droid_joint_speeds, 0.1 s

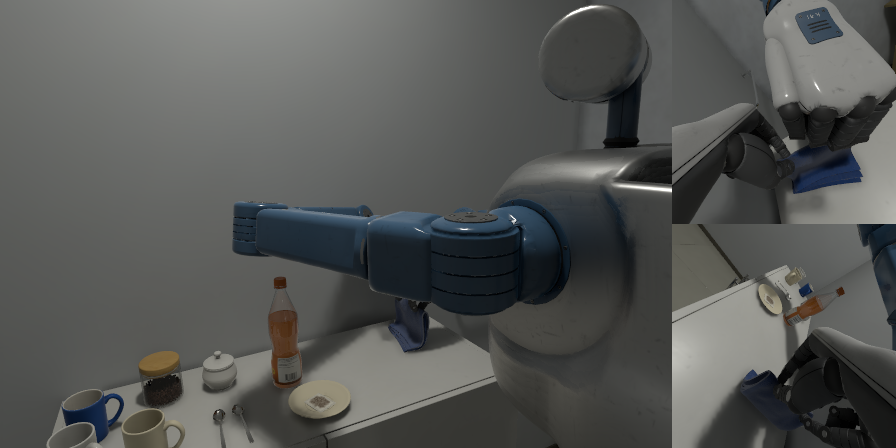R joints 69 46 -77 121 71 -54 -22, 630 -43 134, 33 0 -94, 0 100 0, 0, tips 22 56 175, 23 78 177, 9 64 89, -15 61 80, -31 59 72. L joints 90 26 -99 85 117 -51 -40, 727 -47 135, -6 0 -100, -1 100 0, 0, tips 22 -57 175, 23 -80 177, 9 -64 89, -14 -61 80, -31 -59 72. Torso joints 443. Camera -350 626 636, 90 -39 -21, -40 -91 -5

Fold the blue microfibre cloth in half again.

[0.13, -0.25, 0.05, -0.05, -0.01, -0.17, 0.21, 1.00, 0.000, 0.000, 0.000, 0.000, 0.000, 0.000, 0.000, 0.000, 0.000, 0.000, 0.000, 0.000, 0.000, 0.000, 0.000, 0.05, 0.22, 0.11, 0.10, 0.05, -0.17, -0.07, 1.00, 0.000, 0.000, 0.000, 0.000, 0.000, 0.000, 0.000, 0.000, 0.000, 0.000, 0.000, 0.000, 0.000, 0.000, 0.000, -0.003]
